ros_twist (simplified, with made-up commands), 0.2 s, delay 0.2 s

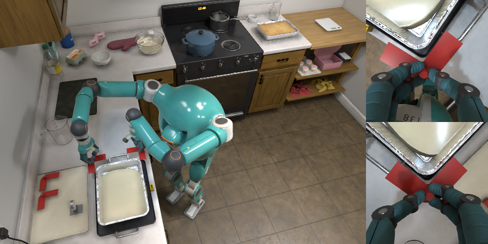R 512 -233 1052, 1 0 -100, 99 14 1, 3, tips 0 -10 144, 12 10 146, -12 9 146. L 309 -99 1046, 4 2 -100, -11 -99 -3, 3, tips 0 9 146, 12 -12 146, -12 -9 146. Base. Camera 820 595 2187, -52 -41 -75, -62 79 0

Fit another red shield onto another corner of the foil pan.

right_twist: {linear: {x: -0.013, y: 0.051, z: -0.051}, angular: {x: 0.17, y: -0.13, z: -0.04}}
right_gripper: {position: 0.000}
right_thumb: {thumb_x: 0.000, thumb_y: 0.000, thumb_z: 0.000}
right_index: {index_x: 0.000, index_y: 0.000, index_z: 0.000}
right_middle: {middle_x: 0.000, middle_y: 0.000, middle_z: 0.000}
left_twist: {linear: {x: 0.060, y: 0.024, z: -0.046}, angular: {x: -0.04, y: 0.00, z: 0.00}}
left_gripper: {position: 0.000}
left_thumb: {thumb_x: 0.000, thumb_y: 0.000, thumb_z: 0.000}
left_index: {index_x: 0.000, index_y: 0.000, index_z: 0.000}
left_middle: {middle_x: 0.000, middle_y: 0.000, middle_z: 0.000}
cmd_vel: {linear: {x: 0.000, y: 0.000}, angular: {z: 0.00}}
